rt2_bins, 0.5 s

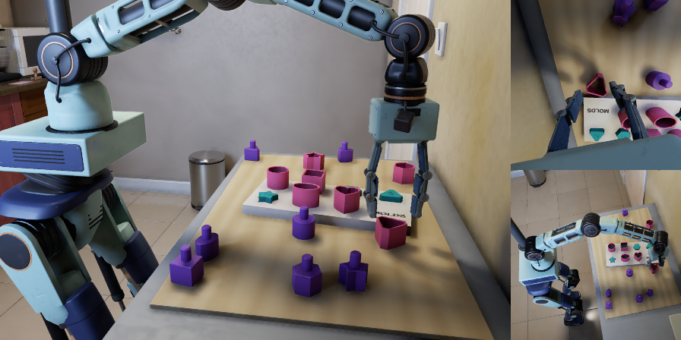R 688 -118 942, 1 0 -100, -99 -17 -1, 63. Base. Camera 592 -857 1251, -19 93 -33, 98 20 -1

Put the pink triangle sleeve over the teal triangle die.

0 127 128 114 127 130 126 138 128 128 128
